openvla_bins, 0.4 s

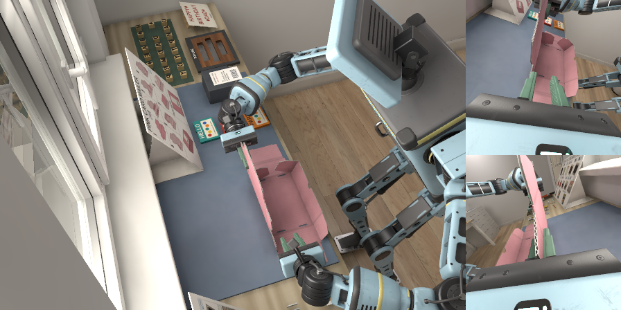R 48 29 1476, 29 83 -48, -95 30 -6, 2. L 159 236 1304, -20 -36 91, 95 -30 8, 28. Base. Camera 1326, -4 -62 -79

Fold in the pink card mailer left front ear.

128 128 128 128 128 128 0 205 139 151 52 141 128 1 128 128 128
